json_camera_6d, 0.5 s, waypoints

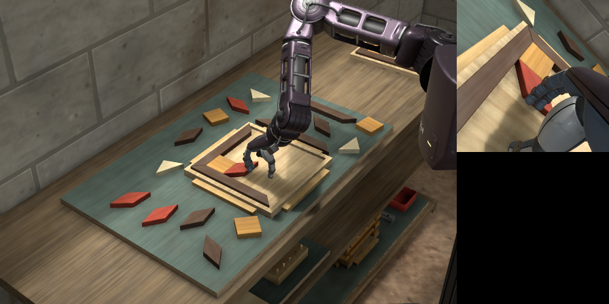R 80 45 1685, 8 83 55, -77 -30 56, 46, tips 13 11 105, 20 68 105, 5 72 106, -9 34 56, -18 33 50. Base. Camera 1924, -1 -80 -60
{"arm": {"position": [0.080, 0.045, 1.685], "rotation": [-0.629, 0.471, -0.619, -0.774, -0.296, 0.560], "gripper": 0.046, "thumb": [0.013, 0.011, 0.105], "index": [0.020, 0.068, 0.105], "middle": [0.005, 0.072, 0.106], "ring": [-0.009, 0.034, 0.056], "little": [-0.018, 0.033, 0.050]}, "base": [0.000, 0.000, 0.000]}

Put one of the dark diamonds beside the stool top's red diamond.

{"arm": {"position": [0.063, 0.054, 1.648], "rotation": [-0.557, 0.498, -0.664, -0.827, -0.261, 0.498], "gripper": 0.048, "thumb": [0.013, 0.009, 0.105], "index": [0.020, 0.070, 0.105], "middle": [0.005, 0.069, 0.106], "ring": [-0.009, 0.033, 0.055], "little": [-0.018, 0.033, 0.050]}, "base": [0.000, 0.000, 0.000]}
